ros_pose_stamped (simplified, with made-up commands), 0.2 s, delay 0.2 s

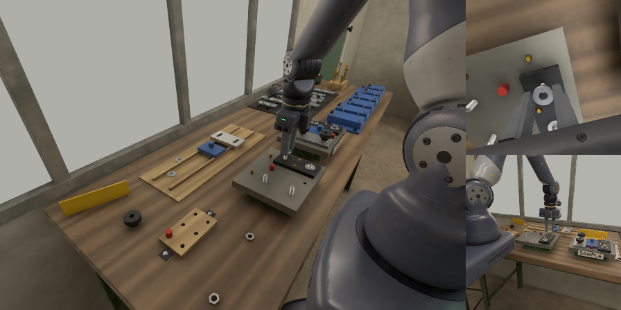R 357 -205 96, 0 0 -100, -1 -100 0, 26. Base. Camera 157 352 438, 48 -69 -54, -81 -58 2
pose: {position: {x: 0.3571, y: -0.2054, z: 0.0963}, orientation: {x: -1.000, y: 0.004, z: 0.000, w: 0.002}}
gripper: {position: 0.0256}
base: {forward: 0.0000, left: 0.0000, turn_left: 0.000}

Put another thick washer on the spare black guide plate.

pose: {position: {x: 0.3587, y: -0.2053, z: 0.0944}, orientation: {x: -1.000, y: 0.004, z: 0.001, w: 0.001}}
gripper: {position: 0.0014}
